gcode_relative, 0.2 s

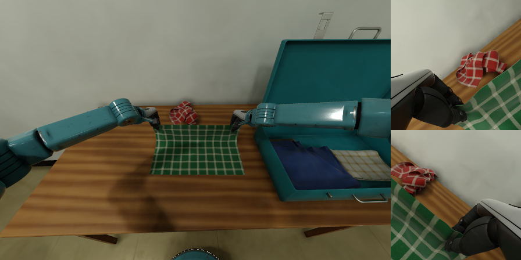R 630 -178 98, 10 15 -98, 99 8 11, 0, tips 14 40 126, 21 50 126, 4 49 126. L 629 177 112, 10 -15 -98, -99 2 -11, 0, tips 14 -40 125, 21 -51 126, 4 -50 125. Base. Head 0 46. Camera 166 0 560, 70 0 -72, 0 -100 0

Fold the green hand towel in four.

T1 G91 G1 X-9.1 Y-0.1 Z-1.3 A0.0 B-1.2 C0.5 S0.0
T2 G91 G1 X-10.9 Y-0.3 Z-1.2 A0.0 B-1.2 C0.0 S0.3
